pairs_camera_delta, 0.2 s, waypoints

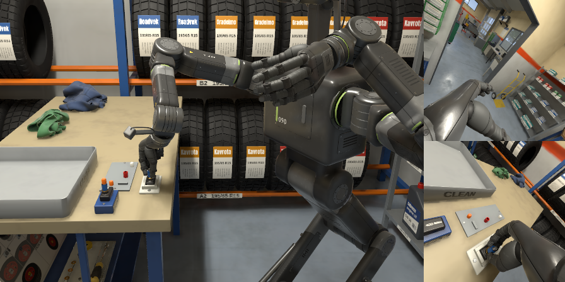R -186 93 1184, -1 93 37, -53 -32 79, 9, tips 14 33 124, 25 57 126, 6 56 125, -10 42 56, -22 42 51. L 83 -121 699, -96 23 18, 7 -41 91, 96, tips 15 12 123, 21 -106 124, 4 -106 125, -13 -107 122, -28 -104 102. Base. Camera 580, 1 -93 -37

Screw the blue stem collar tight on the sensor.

R: position x=+0 y=-1 z=+0 rotation rx=+0.4 ry=-27.9 rz=-11.1 grip=+4 thumb thumb_x=+0 thumb_y=-1 thumb_z=+0 index index_x=+0 index_y=+3 index_z=+0 middle middle_x=+0 middle_y=+3 middle_z=+0 ring ring_x=+0 ring_y=-1 ring_z=+1 little little_x=+1 little_y=-1 little_z=+1 | L: position x=+1 y=+1 z=+0 rotation rx=-0.1 ry=-0.1 rz=+0.0 | base forward=+1 left=+0 turn_left=+0.0
